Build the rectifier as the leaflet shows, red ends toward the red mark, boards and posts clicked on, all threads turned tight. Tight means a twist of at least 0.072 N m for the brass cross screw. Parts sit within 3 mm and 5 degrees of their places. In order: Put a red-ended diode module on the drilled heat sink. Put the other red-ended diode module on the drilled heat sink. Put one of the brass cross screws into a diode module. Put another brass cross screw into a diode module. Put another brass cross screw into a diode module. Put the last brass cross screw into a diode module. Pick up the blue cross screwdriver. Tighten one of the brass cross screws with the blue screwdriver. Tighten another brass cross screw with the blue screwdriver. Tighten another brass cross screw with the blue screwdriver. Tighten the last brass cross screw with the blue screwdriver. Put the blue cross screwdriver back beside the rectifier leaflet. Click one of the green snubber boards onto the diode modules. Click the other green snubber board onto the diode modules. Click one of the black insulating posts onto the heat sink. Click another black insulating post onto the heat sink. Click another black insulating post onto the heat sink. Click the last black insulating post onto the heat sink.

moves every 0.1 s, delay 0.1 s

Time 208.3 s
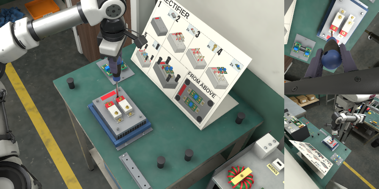C553 R485670403499600501472500404033e404639377

hold
hold
hold
hold
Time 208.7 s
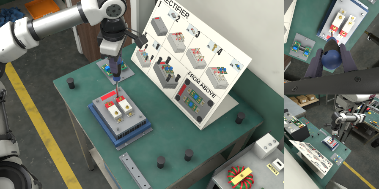C553 R485670403499600500477500403033e404638377

R500492500500500500507
R500483500
R501476499
R504475498500502498500
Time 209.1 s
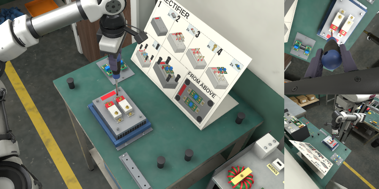C553 R485666403499600500477500403033e404637376

R513479493500508495500
R524485489499514490500
R537494485498522485500
R547503485496527481500
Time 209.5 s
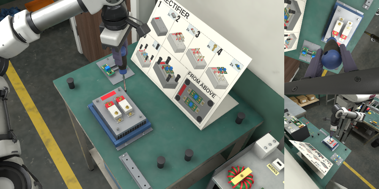C553 R492658400508600499464502407034e407635377

R554516488494530480500
R556529492492530480500
R550542496492525484500
R540549499493519488500
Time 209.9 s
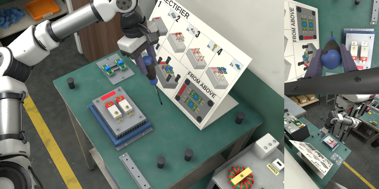C553 R515668396533592480429510431034e418655386

R526550501495512493500
R515546501497507496500
R504536503498503497500
R497526506497501497500
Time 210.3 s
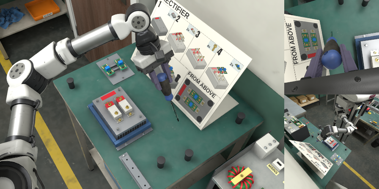C553 R523685396536589471422512439034e422666388

R490520515495501496500
R485521522493501495500
R482529529490501493500
R482539532488501492507
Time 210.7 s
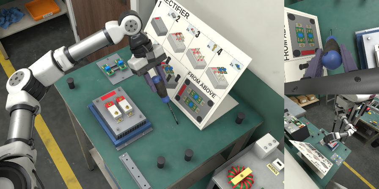C553 R518693402541583464421513439034e419675387

R485547529488502491500
R489549525490502492500
R492545518494501495500
R496539513
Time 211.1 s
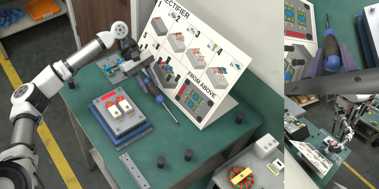C553 R513711414550571450421512439033e417690385

R498530507
R500521504
R500512502
hold
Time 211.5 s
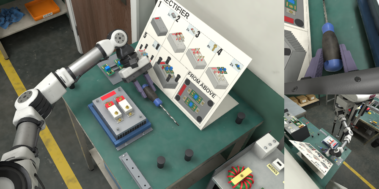C553 R512722417550570450422513439033e419696384

hold
R500501500500500501510
R500501500500500501508
hold
hold
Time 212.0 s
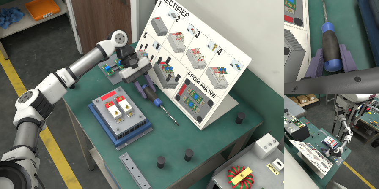C553 R512722417550570449421512439033e419696384

hold
hold
R500498501
R497494504
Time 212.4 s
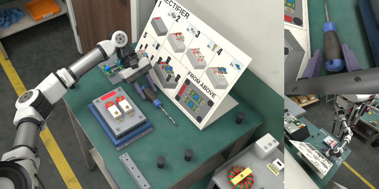C553 R512723417550570449421512439041e419696384

R492489508
R487482513
R482477518501500501500
R477477528507501506500
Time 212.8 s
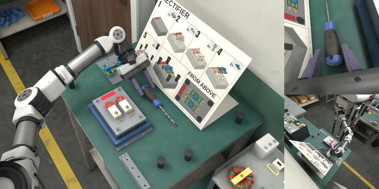C553 R508717421550571450422512439041e419692385

R471480537513502512500
R466485545521503520500
R462491551526503525493
R465496549527503525500
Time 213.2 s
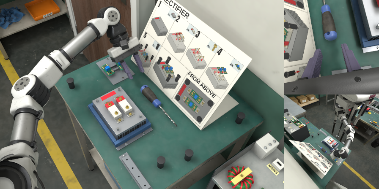C553 R498711433537584461419510443041e421680387

R470500543525503522500
R477505534520502518500
R484508525516502514500
R491512515510501509500
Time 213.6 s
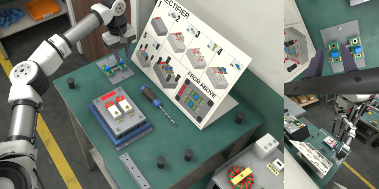C553 R486710451508599491415502448034e423667388

R496512506
R499509501
hold
hold
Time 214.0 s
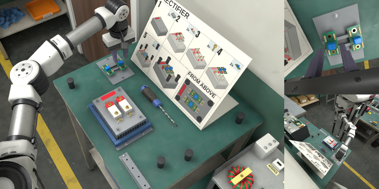C553 R483714454500600500414500448034e423667388

hold
R500507500
R500513501501500500500
R500515501
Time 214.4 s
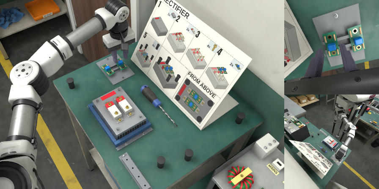C553 R483716454500600500414500449034e423668388

R500512500
hold
R499502500
hold
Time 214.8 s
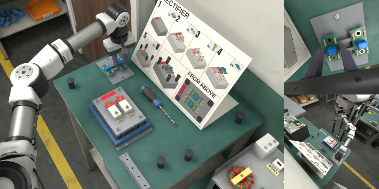C553 R483720455500600501414500448034e423670388

R500500500500500500475
hold
hold
hold
hold
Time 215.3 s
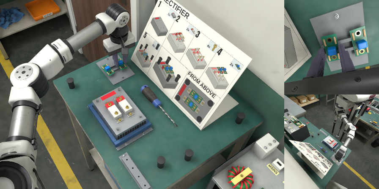C553 R483720455500600501414500448021e423670388

hold
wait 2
R500492500
R500484499
R501472496
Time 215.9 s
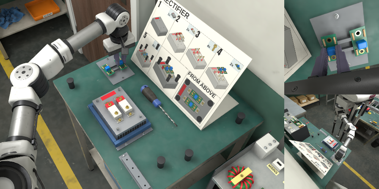C553 R483719455500600501414500448017e423670388

R501466490
R502463478500499500500
R503465466
R504470456e475483493
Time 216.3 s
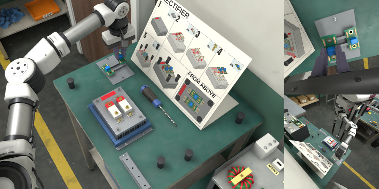C553 R484707450500600501415501448017e420664387

R505477449499499500500e475480492
R506485445499498500500e475483491
R506490443499498500500e477481490
R506494443499498500500e481480490
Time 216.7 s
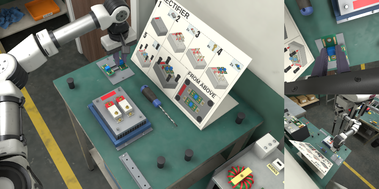C553 R486697431500600502415501447017e410656384

R506497443e484483491
R505502445498498500500
R505505450
R504508459
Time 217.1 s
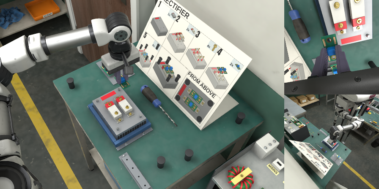C553 R488695408500600501417501445017e403650381

R504510469
R502512482
R501512493500499500500
R500509499
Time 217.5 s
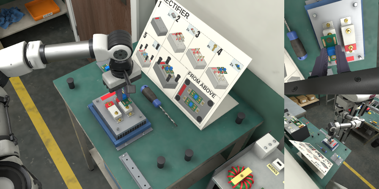C553 R490699395500600501417500444017e401651380

hold
R500501500
hold
hold
hold
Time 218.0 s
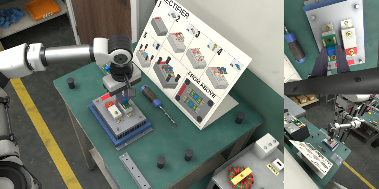C553 R489702395500600501418500443017e401652380

R499500500500500499500
hold
R499501501
R500502501
R500504500
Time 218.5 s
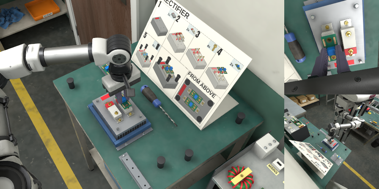C553 R489702395501600501418501443017e400652380

R500504500
R500504500
R500504500
R500505500
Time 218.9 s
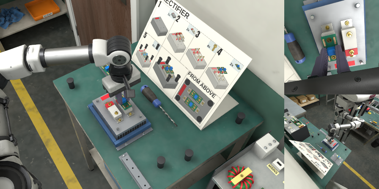C553 R489703395501600501417501443017e400653380

R499505500
hold
R500500500
hold
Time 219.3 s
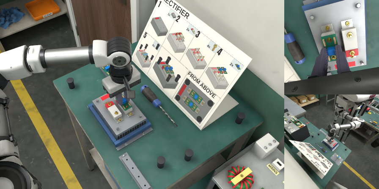C553 R489704395501600501417501444017e400653380

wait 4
R499503500
R499505500
R499507500
R499509500
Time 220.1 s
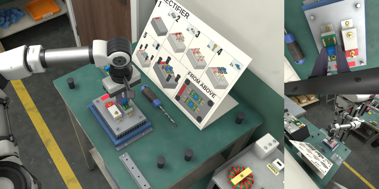C553 R489704395501600501417501444017e400653380

hold
R499508500
R499505500
R499502500
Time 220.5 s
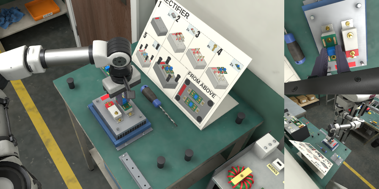C553 R489704395501600501417501444017e400653380

R499500500
R499498500
hold
hold
hold
R500500500500500500500
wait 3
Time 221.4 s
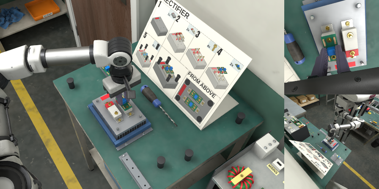C553 R489704395500600501418501443017e400653380

R500500500500500500511
hold
hold
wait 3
R500497500
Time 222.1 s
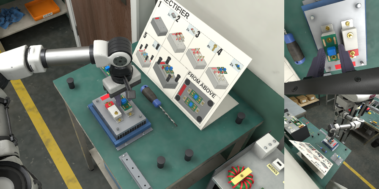C553 R489704395500600501417501444028e401653380

R499489500
R497483504
R494484514
R491489526500499500500
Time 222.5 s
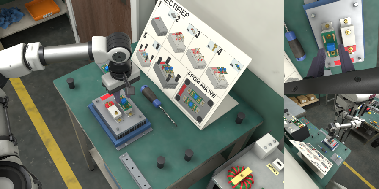C553 R489699396500600501418501443028e400651380

R487493538
R484496546499498500506
R481499552
R480502555500498500500
